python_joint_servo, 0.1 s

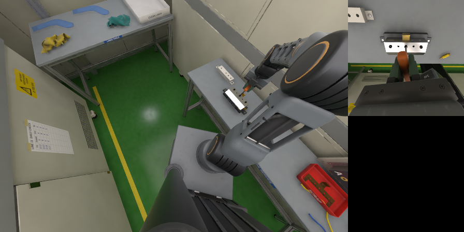R joints 18 14 115 0 51 17, 434 -126 153, -1 0 -100, -58 -81 1, 15. Torso joints 516. Base. Camera -6 179 667, 35 8 -93, 22 -98 0
arm.servo_j([0.322, 0.247, 2.004, -0.006, 0.895, 0.304])
arm.gripper.move(0.015)
torso.move(0.516)
base.move(0.000, 0.000, 0.000)

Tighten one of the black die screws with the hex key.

arm.servo_j([0.323, 0.251, 2.008, -0.005, 0.888, 0.486])
arm.gripper.move(0.000)
